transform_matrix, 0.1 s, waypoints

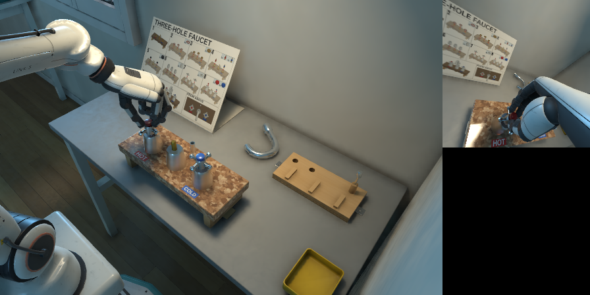R 482 104 196, 0 0 -100, 87 -49 0, 15, tips 20 47 177, 34 83 177, 9 83 178, -14 61 79, -31 60 72. Base. Camera 86 -519 777, 54 47 -70, 66 -76 -1
matrix: 0.488 0.873 -0.002 0.482 0.873 -0.488 0.004 0.104 0.003 -0.004 -1.000 0.196; gripper: 0.015; thumb: 0.020 0.047 0.177; index: 0.034 0.083 0.177; middle: 0.009 0.083 0.178; ring: -0.014 0.061 0.079; little: -0.031 0.060 0.072
base: 0.000 0.000 0.000

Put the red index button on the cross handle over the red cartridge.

matrix: 0.495 0.869 0.003 0.483 0.869 -0.495 0.005 0.104 0.006 0.001 -1.000 0.195; gripper: 0.023; thumb: 0.020 0.043 0.177; index: 0.034 0.088 0.177; middle: 0.009 0.088 0.178
